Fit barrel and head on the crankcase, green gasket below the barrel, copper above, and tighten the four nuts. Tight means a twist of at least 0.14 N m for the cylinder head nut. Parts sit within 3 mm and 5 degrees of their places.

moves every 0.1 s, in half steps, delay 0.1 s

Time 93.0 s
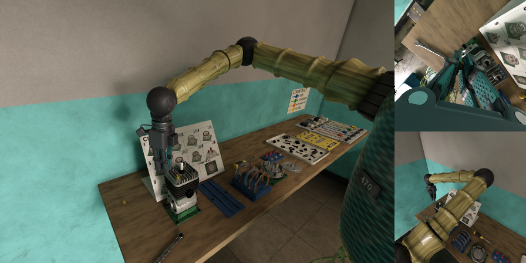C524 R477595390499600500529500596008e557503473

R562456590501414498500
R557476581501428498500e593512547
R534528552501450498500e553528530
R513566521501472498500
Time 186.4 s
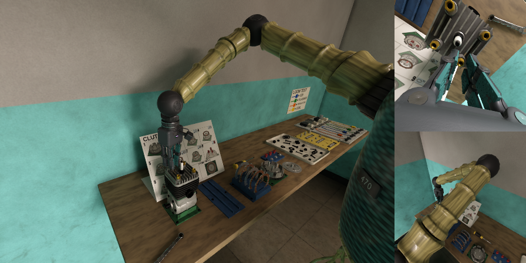C524 R480603403500600500459500409018e561484469

R501500498500402500500
R502500499500400500500
R500500500500400500500e505520509
R499498498500400500500
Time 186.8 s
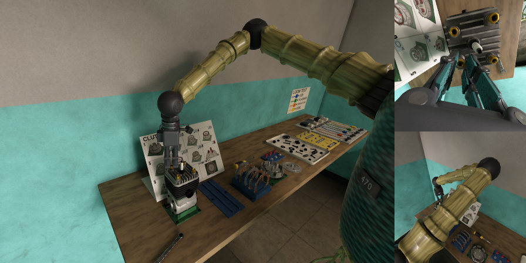C524 R480603403500600500534500406018e562487471

R499500498502400499500
R499500498502400499500
R499500498500400500500
R500498500500400500500
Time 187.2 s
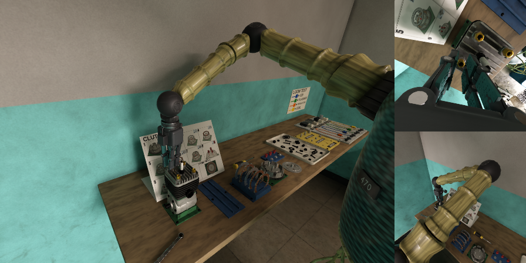C524 R480603403500600500590500456018e562490472

R502500499500400500500
R501500498500400500500e505518509
R499500498500400500500
R499500498500400500500
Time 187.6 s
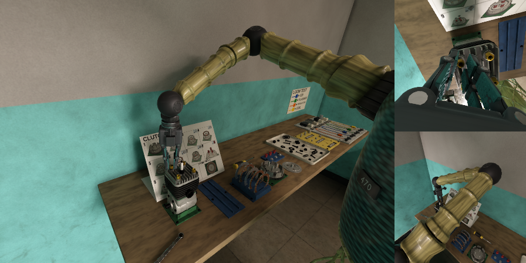C524 R480603403500600500595500531018e563493474

R499500498500402500500
R499500498502400499500
R500502500502400499500
R502506499500404500500
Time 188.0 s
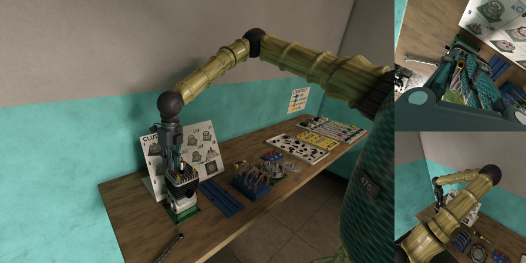C524 R480603403500600500548500588018e563495475

R502508499500422500500
R500506500500448500482
R499504498500474500500e501510504
hold
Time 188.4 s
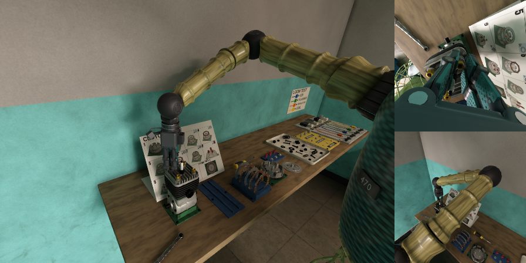C524 R480604403500600500508500600011e563496475

hold
hold
hold
R498500499501544502500
R498500499500586500500
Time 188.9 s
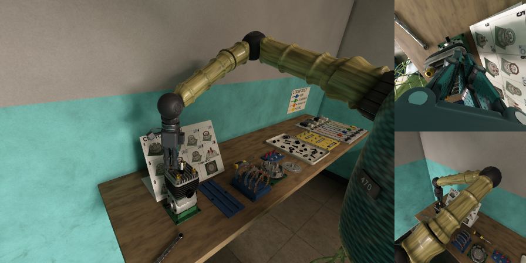C524 R481604403500600500511500599008e563497475

R498500499500600500500
R498500499501600502500
R498500499501602502500e500496500
R498500499500602500500
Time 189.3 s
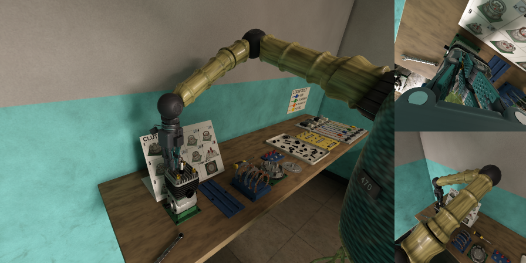C524 R481604403500600500569500573008e562495474

R498500499499602502500
R498500499501602502500
R498500499500602500500
R498500499498602501500
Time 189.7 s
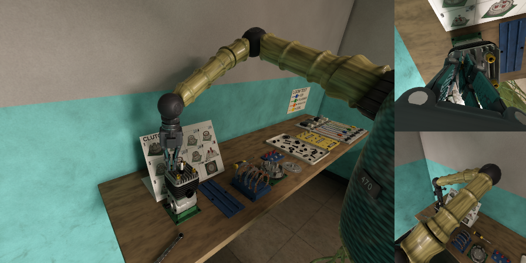C524 R481604403500600500600500494008e562493473

R498500499501602502500
R498500499501600502500
R498500499498600501500e499494496
R498500499500602500500
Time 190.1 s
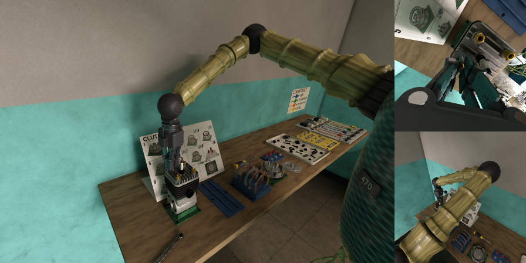C524 R481604403500600500575500433008e561490472

R498500499501602502500
R498500499501602502500
R498500499501602502500
R498500499501600502500e499490496
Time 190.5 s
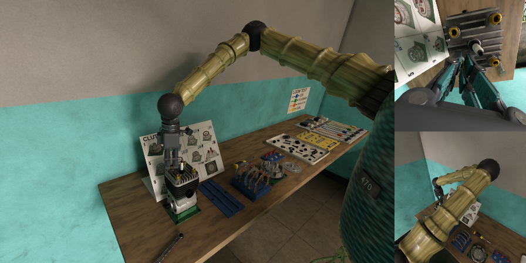C524 R481604403501600500507500400008e560488471

R498500499501602502500
R498500499501602502500
R498500499501602502500
R498500499501600502500
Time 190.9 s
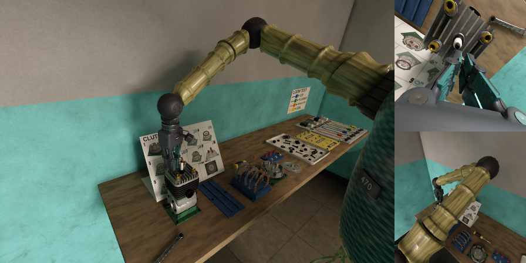C524 R481605403501600500429500430008e559484469

R498500499501600502500
R498500499501600502500
R497500497501602502500
R497500497501602502500e494482487
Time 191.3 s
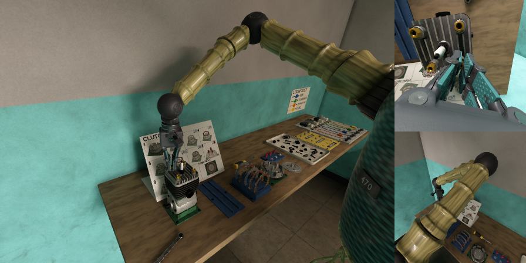C524 R481605403501600500401500489008e558481466

R498500499501586502500
R498500499501564502510
R498500499501538502500
hold
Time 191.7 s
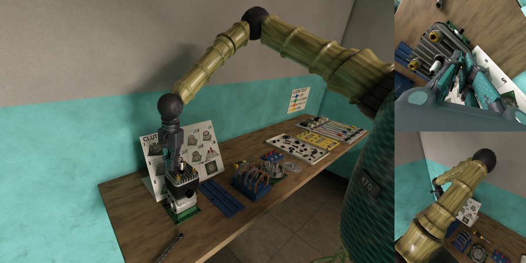C524 R481605403500600500414500550008e557477464

R499498498500504500500
hold
hold
hold
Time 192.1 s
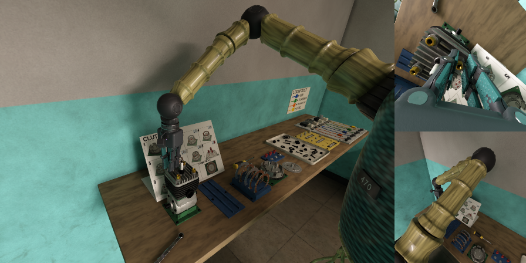C524 R480604403500600500417500556018e557476463

R500500500500492500500
R500498500500456500500
R500494500500420500500
R500492500500404500500
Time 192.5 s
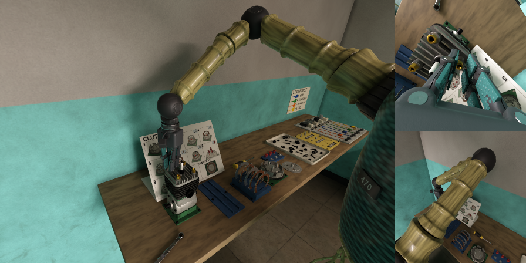C524 R480604403500600500407500535018e558478465

R499492498500400500500
R501496498502400499500
R501498498500400500500
R500498500500402500500e509524516
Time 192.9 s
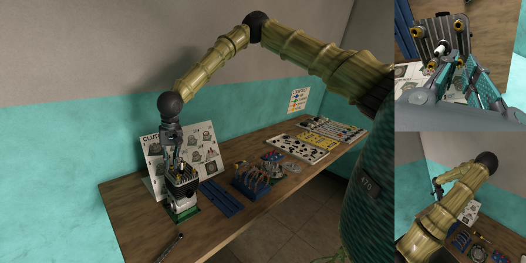C524 R480603403500600500405500470018e559481467

R500498500500400500500
R500500500500400500500
R499500498500400500500
R499500498500400500500
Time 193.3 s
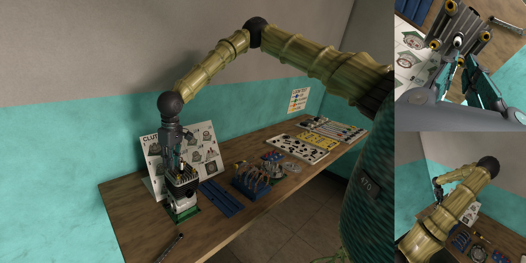C524 R480603403500600500461500408018e561486470

R499500498500400500500
R499500498501400502500
R500500500501402502500
R502500499502402499500e505518511
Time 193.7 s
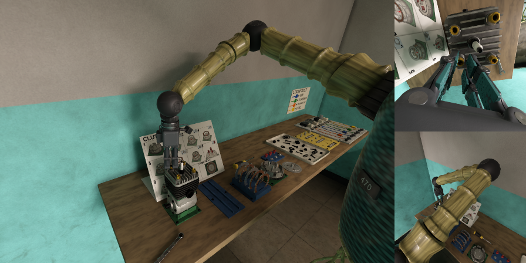C524 R480603403499600500536500407018e562489472

R502498499502400499500
R499500498500400500500
R499500498500400500500
R499500498502400499500
